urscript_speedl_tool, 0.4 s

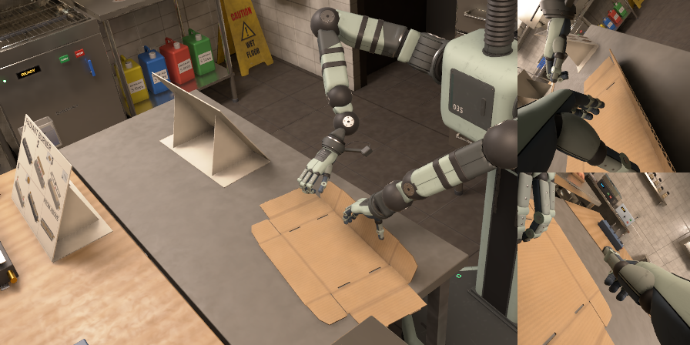R 28 980 1265, -19 97 -17, -72 -26 -65, 0, tips 54 81 67, 19 68 88, 4 71 94, -11 67 90. L 137 1007 1132, -5 100 8, 64 9 -76, 81, tips 13 9 104, 18 -88 105, 3 -88 105, -11 -88 102. Base. Camera 1090, -8 58 81, 99 14 0

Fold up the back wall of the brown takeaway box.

speedl(in_tool([-0.016, 0.098, 0.070, 0.06, -0.03, 0.12]), a=5) # right
rq_move(255) # right
set_thumb([0.000, 0.000, 0.000]) # right
set_index([0.000, 0.000, 0.000]) # right
set_middle([0.000, 0.000, 0.000]) # right
set_ring([-0.001, -0.004, -0.003]) # right
speedl(in_tool([0.000, 0.000, 0.000, 0.00, 0.00, 0.00]), a=5) # left
rq_move(0) # left
set_thumb([0.000, 0.000, 0.000]) # left
set_index([0.000, 0.000, 0.000]) # left
set_middle([0.000, 0.000, 0.000]) # left
set_ring([0.000, 0.000, 0.000]) # left
set_base([0.000, 0.000, 0.000])
